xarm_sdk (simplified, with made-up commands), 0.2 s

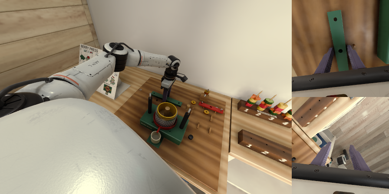R 490 -279 205, 0 0 -100, -50 -87 0, 60. L 585 334 27, 0 0 -100, -97 -25 0, 46. Base. Head 46 45. Camera 126 59 550, 49 51 -71, 72 -69 0
right.set_servo_cartesian([489.8, -279.4, 205.0, 179.8, -0.3, -29.8])
right.set_gripper_position(400)
left.set_servo_cartesian([584.8, 333.8, 27.1, -180.0, -0.2, -75.3])
left.set_gripper_position(305)
base.move(0.0, 0.0, 0.0)
head.move(46.1, 44.9)

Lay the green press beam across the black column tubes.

right.set_servo_cartesian([489.7, -279.2, 205.1, 179.8, -0.3, -29.8])
left.set_servo_cartesian([584.9, 333.9, 27.0, -180.0, -0.2, -75.3])
left.set_gripper_position(146)
head.move(46.0, 44.8)
